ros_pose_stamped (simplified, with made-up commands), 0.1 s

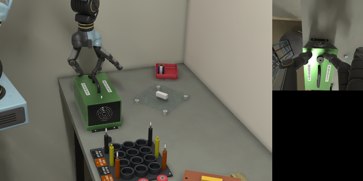R 513 162 137, 0 -1 -100, 97 -23 0, 34, tips 0 -30 176, 30 122 160, 0 27 178, -30 125 157. Base. Camera -180 -1329 922, 46 75 -47, 86 -52 2
pose: {position: {x: 0.5126, y: 0.1620, z: 0.1372}, orientation: {x: 0.784, y: 0.621, z: -0.002, w: 0.002}}
gripper: {position: 0.0336}
thumb: {thumb_x: 0.0000, thumb_y: -0.0296, thumb_z: 0.1759}
index: {index_x: 0.0303, index_y: 0.1216, index_z: 0.1597}
middle: {middle_x: 0.0000, middle_y: 0.0273, middle_z: 0.1784}
ring: {ring_x: -0.0303, ring_y: 0.1246, ring_z: 0.1566}
base: {forward: 0.0000, left: 0.0000, turn_left: 0.000}

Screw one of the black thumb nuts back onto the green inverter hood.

pose: {position: {x: 0.4991, y: 0.1394, z: 0.1371}, orientation: {x: 0.785, y: 0.620, z: -0.001, w: 0.001}}
gripper: {position: 0.0328}
thumb: {thumb_x: 0.0000, thumb_y: -0.0293, thumb_z: 0.1760}
index: {index_x: 0.0303, index_y: 0.1256, index_z: 0.1558}
middle: {middle_x: 0.0000, middle_y: 0.0271, middle_z: 0.1785}
ring: {ring_x: -0.0303, ring_y: 0.1242, ring_z: 0.1570}
base: {forward: -0.0002, left: 0.0000, turn_left: 0.000}
